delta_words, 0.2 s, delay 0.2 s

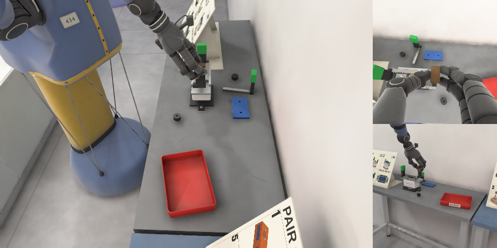R 10 531 744, 57 82 -4, -6 0 -100, 13, tips 0 -18 176, 15 18 178, -15 18 178. Camera 719, -4 73 69, 100 5 0

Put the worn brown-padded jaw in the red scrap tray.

R up 11 close 13t500523490i500481493m500482493
